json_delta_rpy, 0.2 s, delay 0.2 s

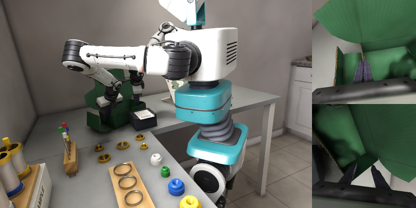R 513 -112 84, 40 -36 -84, 59 -61 53, 57. L 570 101 46, 53 -12 -84, -22 -98 0, 2. Base. Camera -225 771 441, 53 -79 -32, -84 -53 -9

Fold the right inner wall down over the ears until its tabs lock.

{"right": {"position": {"x": 0.0, "y": 0.6, "z": 0.2}, "rotation": {"roll": 0.1, "pitch": 0.0, "yaw": 0.8}}, "left": {"grip": 0.00}}
